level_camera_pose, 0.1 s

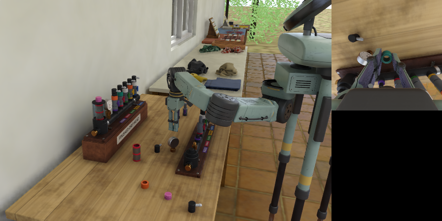R 55 565 1248, 0 100 0, 44 0 90, 26. Base. Camera 1459, 1 36 93, 100 -2 0
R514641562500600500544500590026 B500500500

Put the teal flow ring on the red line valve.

R518629562500600500527500596018
